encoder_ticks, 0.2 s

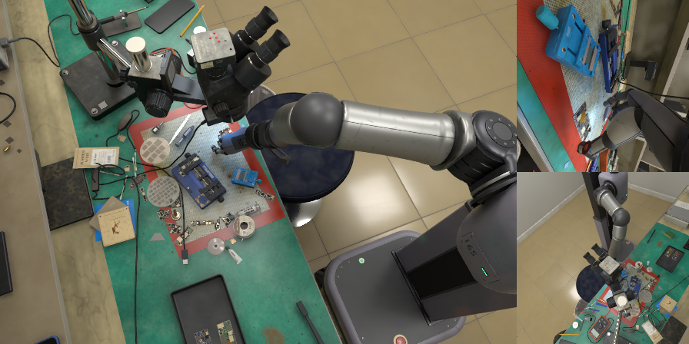R joints 105 24 -30 98 -13 46 -25, 421 -510 25, 4 -64 -76, 100 9 -2, 51, tips 13 -4 103, 12 83 104, 6 37 60, -9 34 53. Torso joints 783. Camera 534 -1 1029, -14 -36 -92, -93 36 0
3240,2319,1711,3160,1898,2574,1769,51,13,-4,103,12,83,104,6,37,60,-9,34,53,783

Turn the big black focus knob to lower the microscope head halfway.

3320,2162,1699,3226,2033,2425,1737,55,13,-6,104,13,85,105,6,37,61,-9,34,55,783
